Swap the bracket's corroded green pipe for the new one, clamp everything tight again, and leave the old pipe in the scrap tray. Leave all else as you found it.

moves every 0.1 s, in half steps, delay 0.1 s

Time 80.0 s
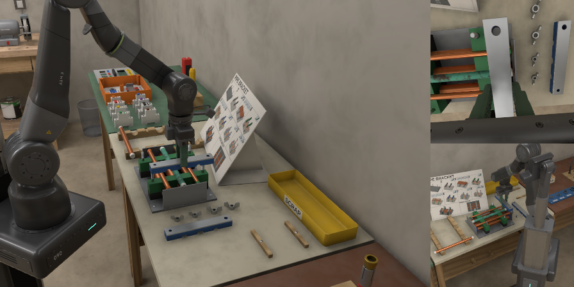C527 R483651501500600501537501407029e422525485

R539498401
R537498401
R539500401
R538502403
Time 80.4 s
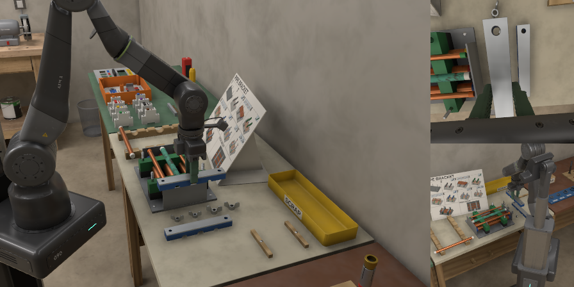C527 R491651482500600501537501407029e426525479

R535514410
R530530421
R524552438
R515572458
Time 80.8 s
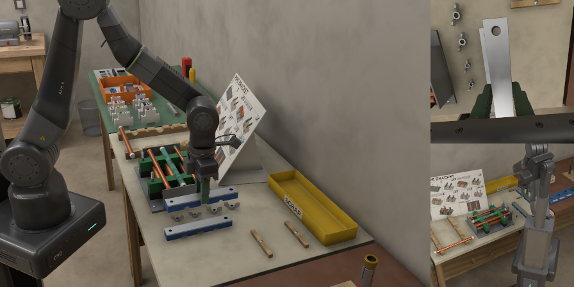C527 R499656460500600501537501407029e439531471

R507586479
R503588493
R498574499
R496554500
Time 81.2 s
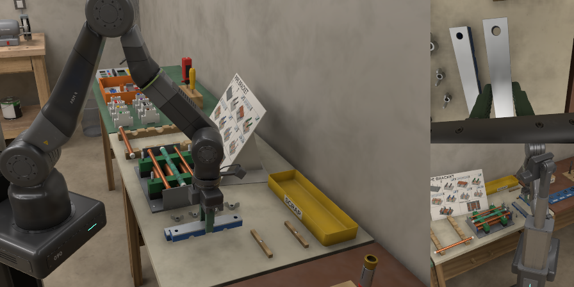C527 R501673456500600500537500407029e451538470

R496532500
R498516499
R500506500
R498504499500500500516
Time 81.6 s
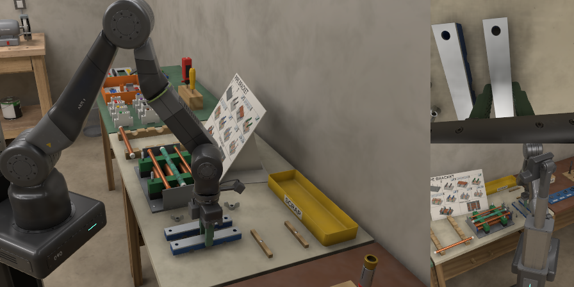C527 R501682456500600500537500407029e458543471

hold
hold
hold
hold
hold
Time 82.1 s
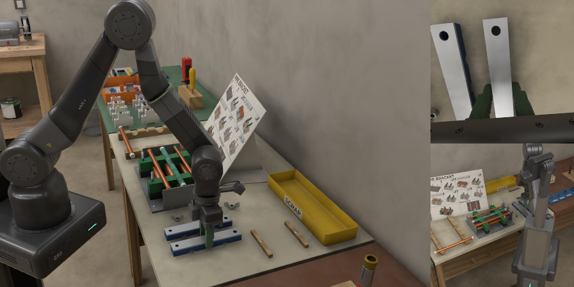C527 R501683456500600500537500407031e458543471

hold
hold
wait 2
R497486501
R497470501
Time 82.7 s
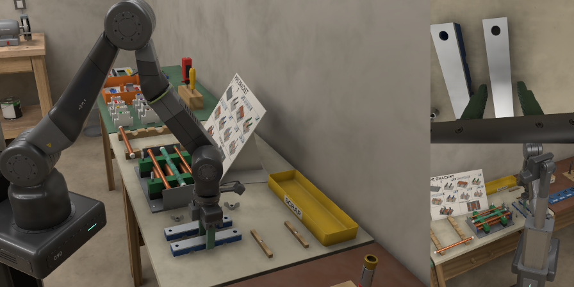C527 R501682456500600500537500407045e457542471

R497448503
R496428505500502500490
R490418517500516500500
R484420534500532500500
